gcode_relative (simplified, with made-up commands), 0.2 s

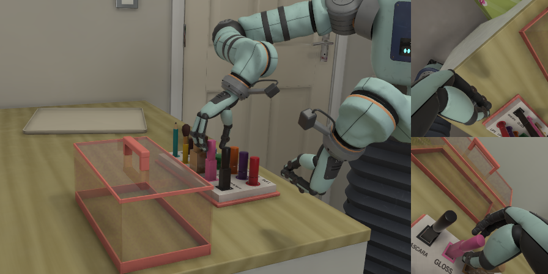R 487 -268 900, -1 -1 -100, 94 -35 0, 29, tips 12 18 105, 20 59 105, 5 60 105. L 540 -35 916, -18 -95 -25, -2 -25 97, 0, tips 10 -33 104, 18 -38 104, 3 -42 105. Base. Camera 1196 425 1195, -68 -68 -27, -72 70 4

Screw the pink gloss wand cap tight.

T1 G91 G1 X0.0 Y0.0 Z0.0 A-0.1 B0.4 C20.7 S28.4
T2 G91 G1 X-0.2 Y-0.3 Z0.1
